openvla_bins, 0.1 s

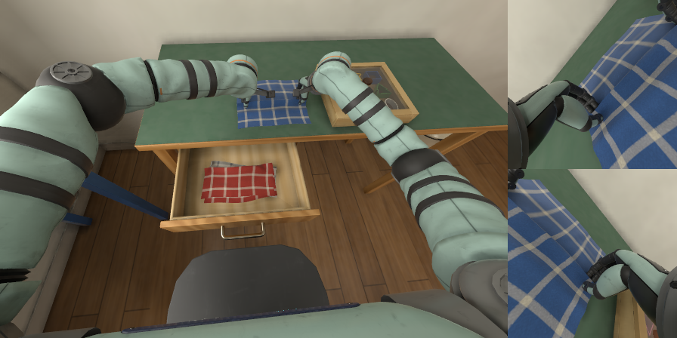R 166 -243 623, -2 42 91, -8 -91 42, 8, tips 13 33 102, 17 54 104, 3 54 104. L -29 -228 611, -2 42 91, 8 90 -42, 12, tips 13 -31 103, 17 -55 104, 4 -55 104. Base. Head -5 50. Camera 1255, 2 -45 -89

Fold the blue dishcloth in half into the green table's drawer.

128 128 128 128 128 128 41 128 128 128 128 128 128 128 128 128 128 128 128 128 128 128 100 128 130 128 128 128 128 128 127 129 128 128 128 128 128
